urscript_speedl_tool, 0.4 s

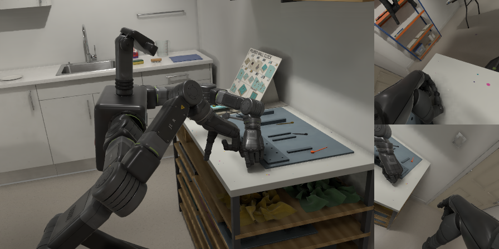R 79 460 938, 0 100 1, 100 0 9, 65, tips 15 -9 124, 15 99 126, 7 44 74, -10 40 66, -21 39 60. L 187 644 1208, 0 100 0, 16 0 99, 2, tips 18 -34 107, 18 -60 108, 6 -43 74, -10 -40 66, -22 -39 60. Base. Camera 645, -3 36 93, 100 7 0

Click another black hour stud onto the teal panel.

speedl(in_tool([0.000, 0.000, 0.000, 0.00, 0.00, 0.00]), a=5) # right
rq_move(83) # right
set_thumb([0.000, 0.000, 0.000]) # right
set_index([0.000, 0.000, 0.000]) # right
set_middle([0.000, 0.000, 0.000]) # right
set_ring([0.000, 0.000, 0.000]) # right
set_little([0.000, 0.000, 0.000]) # right
speedl(in_tool([0.000, 0.000, 0.001, 0.00, 0.00, 0.00]), a=5) # left
rq_move(255) # left
set_thumb([0.001, -0.009, -0.009]) # left
set_index([0.003, 0.008, -0.009]) # left
set_middle([0.000, 0.000, -0.007]) # left
set_ring([0.000, 0.000, -0.006]) # left
set_little([0.002, -0.001, -0.004]) # left
set_base([0.000, 0.000, 0.000])
